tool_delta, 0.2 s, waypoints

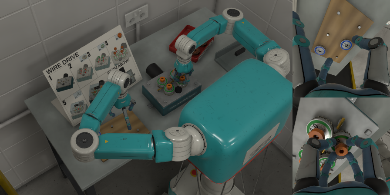R 149 1335 1101, 0 100 0, 41 0 -91, 31, tips 0 -22 122, 22 0 122, 0 22 123, -22 0 123. L -119 1304 894, -1 100 1, 93 0 37, 60, tips 0 36 123, 90 0 114, 0 -37 123, -96 0 109. Base. Camera 1453, -1 80 60, 100 1 0

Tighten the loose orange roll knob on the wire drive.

R500501500500500441503t500498500i502500500m500501500r498500500 L500500500t500500499i504500496m500500500r500500500
